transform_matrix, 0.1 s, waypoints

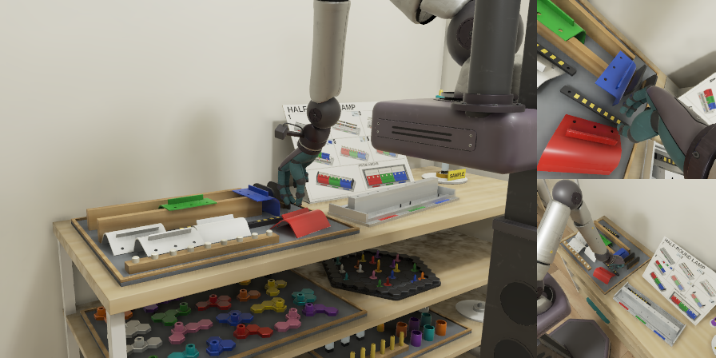R 495 62 57, -14 0 -99, 99 2 -14, 20, tips 15 29 124, 24 64 125, 6 64 125, -9 40 66, -21 39 60. Base. Camera -451 745 369, 82 -53 -22, -54 -84 1
matrix: -0.025 0.990 -0.140 0.495 1.000 0.025 -0.003 0.062 0.000 -0.141 -0.990 0.057; gripper: 0.020; thumb: 0.015 0.029 0.124; index: 0.024 0.064 0.125; middle: 0.006 0.064 0.125; ring: -0.009 0.040 0.066; little: -0.021 0.039 0.060
base: 0.000 0.000 0.000

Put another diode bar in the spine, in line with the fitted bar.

matrix: -0.024 0.990 -0.138 0.495 1.000 0.023 -0.008 0.062 -0.005 -0.138 -0.990 0.029; gripper: 0.019; thumb: 0.015 0.030 0.124; middle: 0.006 0.063 0.125; ring: -0.010 0.040 0.064; little: -0.022 0.040 0.058
base: 0.000 0.000 0.001
